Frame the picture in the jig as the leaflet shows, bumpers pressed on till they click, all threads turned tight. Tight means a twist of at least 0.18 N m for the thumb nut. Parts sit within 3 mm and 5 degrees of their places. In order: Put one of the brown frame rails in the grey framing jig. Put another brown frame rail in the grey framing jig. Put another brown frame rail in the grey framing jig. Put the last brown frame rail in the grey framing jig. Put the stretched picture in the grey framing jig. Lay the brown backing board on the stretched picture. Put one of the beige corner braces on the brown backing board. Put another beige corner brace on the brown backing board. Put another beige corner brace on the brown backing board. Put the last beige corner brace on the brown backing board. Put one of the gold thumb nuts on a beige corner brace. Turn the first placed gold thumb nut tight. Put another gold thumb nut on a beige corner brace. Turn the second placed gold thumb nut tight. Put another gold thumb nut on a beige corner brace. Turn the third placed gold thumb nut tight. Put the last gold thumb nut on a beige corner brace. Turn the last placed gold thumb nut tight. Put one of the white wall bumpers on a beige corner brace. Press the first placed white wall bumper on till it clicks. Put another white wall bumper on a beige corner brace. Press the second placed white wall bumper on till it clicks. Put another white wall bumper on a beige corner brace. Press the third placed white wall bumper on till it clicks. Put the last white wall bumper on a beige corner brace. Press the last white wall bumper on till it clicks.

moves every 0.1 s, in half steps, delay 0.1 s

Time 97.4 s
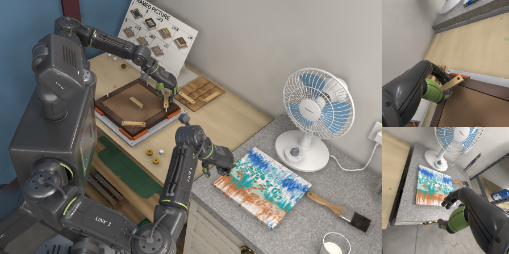C544 R543740448499600500594501533033t515523624i523571625m506571625r490540566l479539560e501712368 L502777574500600499400500500014t515468624i524439626m506439625r490457556l478458551e404712588

L497508498501500498500
L497510498
L498508499
L498508499
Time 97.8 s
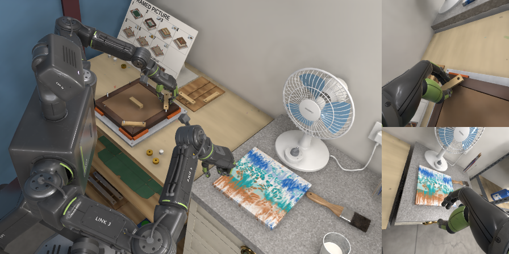C544 R543740448499600500594501533033t515523624i523571625m506571625r490540566l479539560e501712368 L502780574501600499400501500014t515468624i524439626m506439625r490457556l478458551e405712588

L498510499
L500510497
L498510499
L498508499
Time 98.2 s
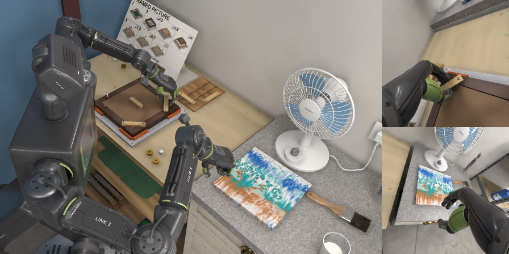C544 R543740448499600500594501533033t515523624i523571625m506571625r490540566l479539560e501712368 L502782574501600499400501501014t515468624i524439626m506439625r490457556l478458551e405712588

hold
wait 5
L498500499
hold
hold
